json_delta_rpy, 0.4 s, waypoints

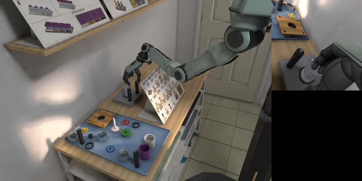R 747 -95 136, -1 0 -100, 67 74 0, 45, tips 24 19 150, 31 83 150, 8 83 150, -13 48 80. Base. Camera -70 902 877, 53 -66 -53, -80 -59 -6

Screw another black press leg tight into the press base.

{"arm": {"position": {"x": 25.8, "y": -14.9, "z": -0.2}, "rotation": {"roll": 0.0, "pitch": -0.3, "yaw": 0.1}, "grip": 0.25, "thumb": {"thumb_x": -7.3, "thumb_y": 16.0, "thumb_z": -2.4}, "index": {"index_x": -0.1, "index_y": 0.0, "index_z": -0.2}, "middle": {"middle_x": 0.0, "middle_y": 0.2, "middle_z": 0.1}, "ring": {"ring_x": 0.0, "ring_y": -0.1, "ring_z": -0.5}}, "base": {"forward": 0.2, "left": 0.0, "turn_left": 0.1}}
